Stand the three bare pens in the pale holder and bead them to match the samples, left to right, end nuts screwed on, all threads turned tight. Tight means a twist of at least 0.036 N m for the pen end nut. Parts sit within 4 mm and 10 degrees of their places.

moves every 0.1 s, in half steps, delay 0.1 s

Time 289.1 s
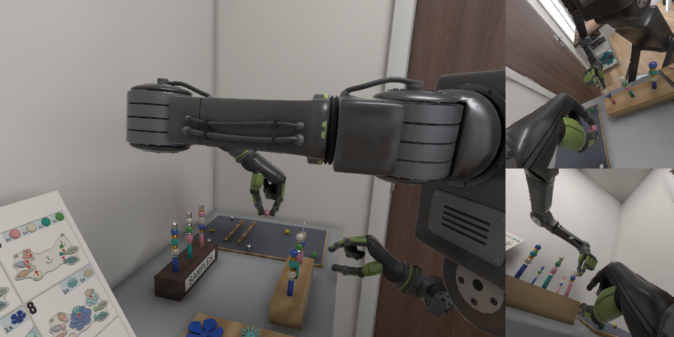C513 R550586411406526520479405522015t515526625i515568625m507543574r490540566l478539560e672583382 L512562424500600501400500505004t515467625i516442626m506456568r490459560l479460555e468507358

L571460441499528498500t501493498m500500499
L560474449497522500500
L543490464497516500500
L524498482499510498500t501494498
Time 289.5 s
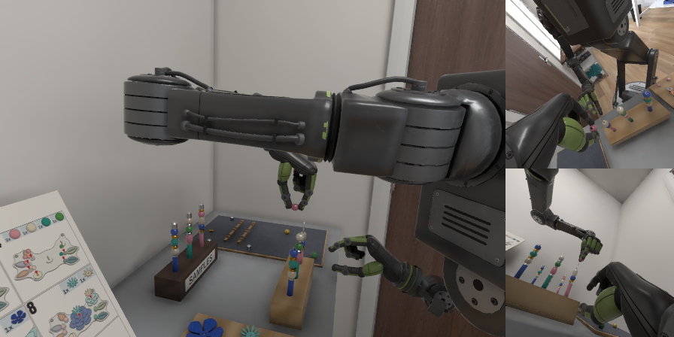C513 R550586411406526520479405522015t515526625i515568625m507543574r490540566l478539560e672583382 L526555412500600500403500525003t515467625i516442626m506456567r490458559l479460554e468504357

Li501505499
Lm500500501r500501501
Ll500500501
hold
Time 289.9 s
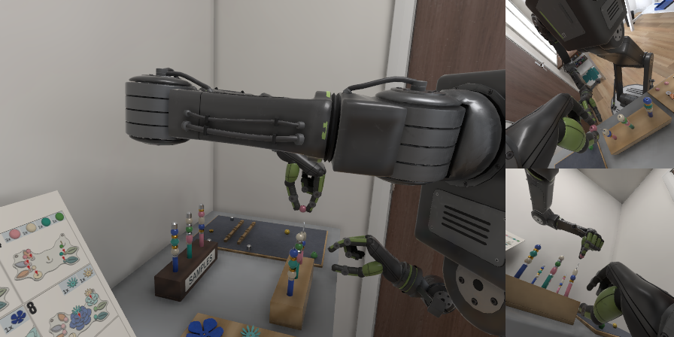C513 R549586411406526520479405522015t515526625i515568625m507543574r490540566l478539560e672583382 L528555410501600500404501529004t515467624i516441626m506456567r490458560l479460554e468504358

hold
hold
hold
L506510495
L510522493
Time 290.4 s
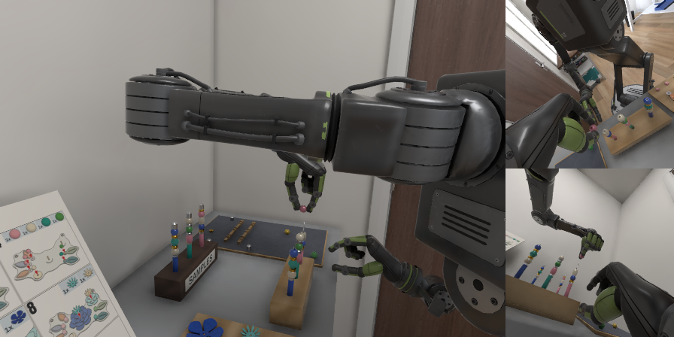C513 R550586411406526520479405522015t515526625i515568625m507543574r490540566l478539560e672583382 L529555410501600500404501529003t515467624i516441626m506456568r490459560l478460555e468504358

L508522494
L505514496
L503510498
L502510499
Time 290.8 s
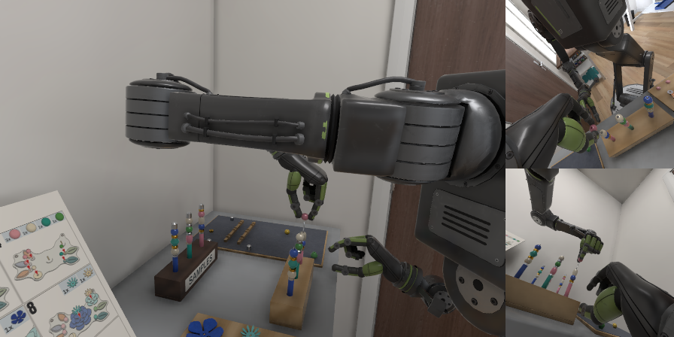C513 R550586411406526520479405522015t515526625i515568625m507543574r490540566l478539560e672583382 L530559409501600500404501529003t515467624i516441626m506456568r490459560l478460555e468506358

hold
hold
hold
L503504498
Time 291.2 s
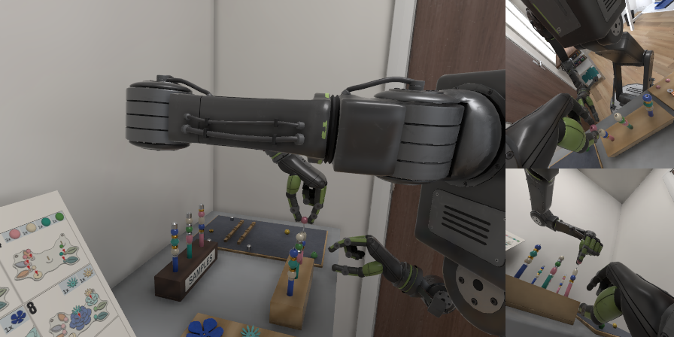C513 R550586411406526520479405522015t515526625i515568625m507543574r490540566l478539560e672583382 L529561409501600500404501529003t515467624i516441626m506456568r490459560l478460555e468507358

L503512498
L502516499
L502516499
L502510499
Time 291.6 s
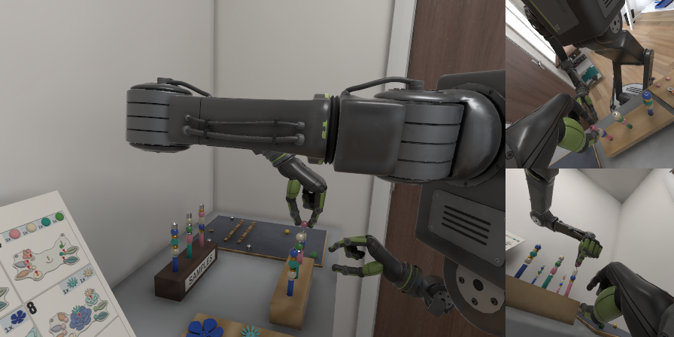C513 R550586411406526520479405522015t515526625i515568625m507543574r490540566l478539560e672583382 L529564409501600500404501529003t515467624i516441626m506456568r490459560l478460555e468507358

L502504499
hold
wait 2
Lt500498499i500503499
Lt500501500i500501500
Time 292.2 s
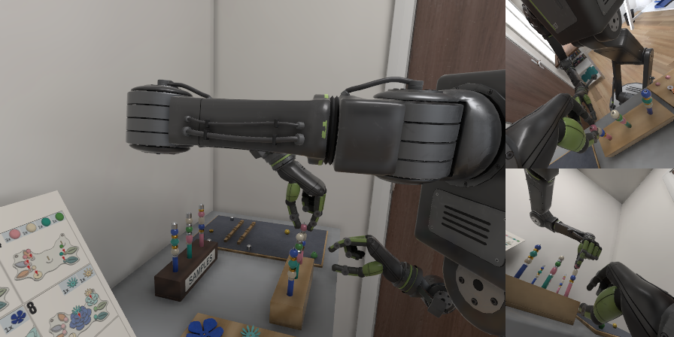C513 R550586411406526520479405522015t515526625i515568625m507543574r490540566l478539560e672583382 L529565409500600500404501529003t515467624i516441626m506456568r490459560l478460555e468508358

Lt500502500i500498500
Lt500504500i500495500
Lt500507500i499490499m500500502r500500501l500500501
Lt500505500i499492499r500500502l500501502
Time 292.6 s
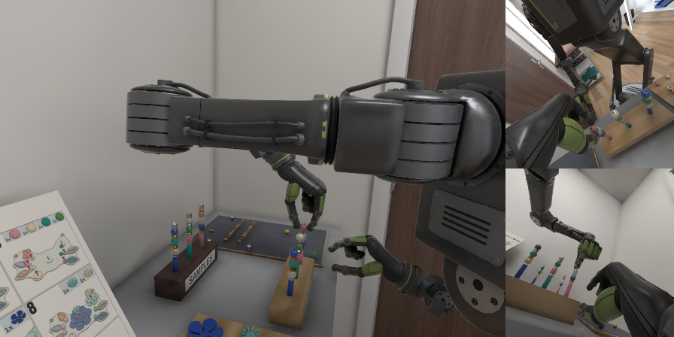C513 R550586411406526520479405522015t515526625i515568625m507543574r490540566l478539560e672583382 L529565409501600500404501529007t515470624i516439626m506456568r490459560l478460555e468508358

Lt500502500i499496499m500500502r499500503l501502503
Lt500499500m500500502l501501503
Li500501500m500500502r500500502
Lm500500502r500500502
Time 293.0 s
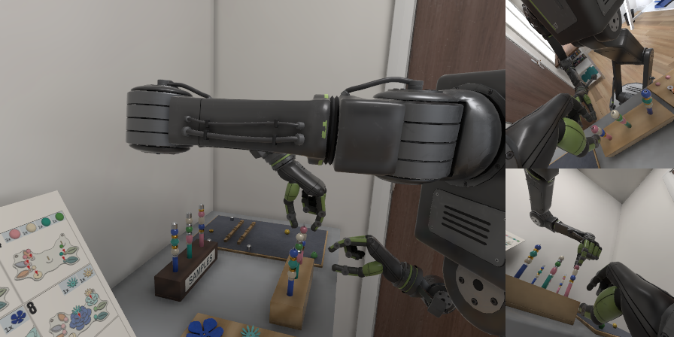C513 R550586411406526520479405522015t515526625i515568625m507543574r490540566l478539560e672583382 L529565409500600500404501529014t515474624i515432625m506456571r490459563l479461558e468508358

L503494498m500500502l500500501
L503486498m500500502l500500501
L502472499m500500502r500501501
L502456499e499480496
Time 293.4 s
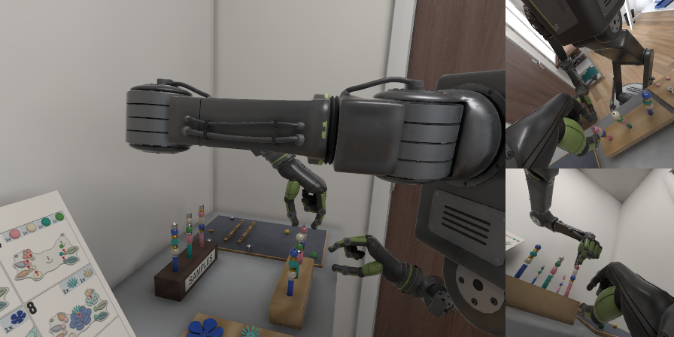C513 R550586411406526520479405522015t515526625i515568625m507543574r490540566l478539560e672583382 L529563409501600500404501529014t515473624i515433625m507457573r490459565l479461559e468508358

L504454499
L504466499
L502482499
L502492499
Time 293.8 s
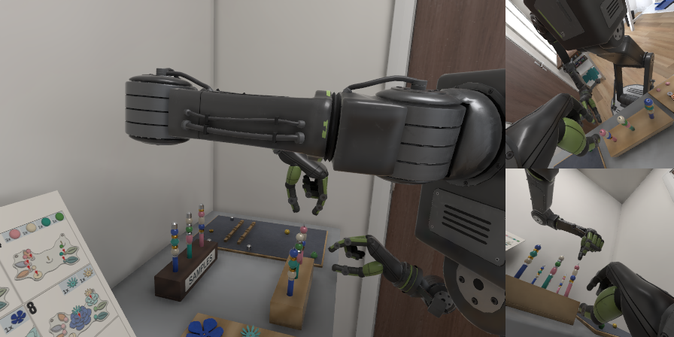C513 R550586411406526520479405522015t515526625i515568625m507543574r490540566l478539560e672583382 L530555409501600500404501529014t515473624i515433625m507457574r490460566l479461559e468504358

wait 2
Lt500501500i500499500
Lt500509502i499489502
Lt499523502i499478502
Lt500530500i500468499
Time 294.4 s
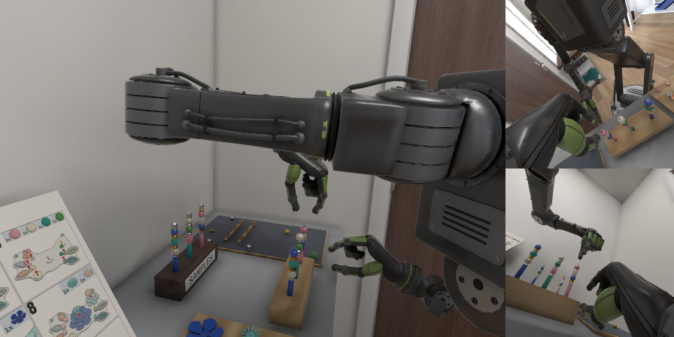C513 R550586411406526520479405522015t515526625i515568625m507543574r490540566l478539560e672583382 L529555409501600500404501529015t515474624i515432625m507457574r490460566l479461559e468504358

Lt500530497i501475497
Li501484496
hold
hold
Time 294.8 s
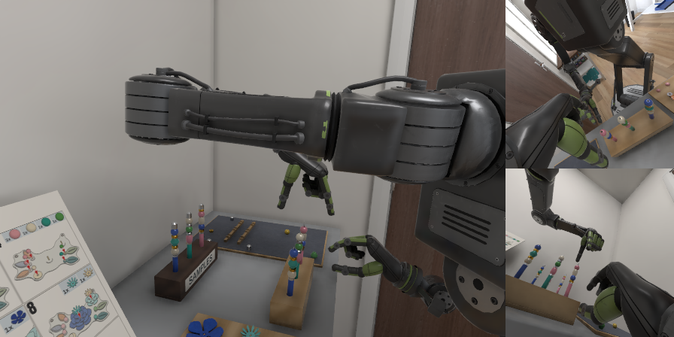C513 R550586411406526520479405522015t515526625i515568625m507543574r490540566l478539560e672583382 L529555409501600500404501529067t515509624i515398625m507456574r490460566l479461559e468504358

hold
hold
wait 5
L486504515501488502500t500486501i500515501
L469510532501476502500t501484501i500519497
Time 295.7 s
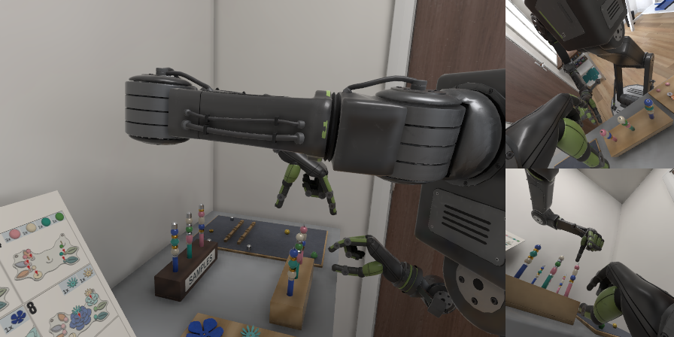C513 R550586411406526520479405522015t515526625i515568625m507543574r490540566l478539560e672583382 L529555409501600500404501529072t515512623i515395623m507456574r490460566l479461559e468504358

L460514541500468500500t500486498i500517493
L457516546500464500500t500490493i501514483
L454516548501464502500t500489486i501511487
L454516548501464502500t501490485i501510492
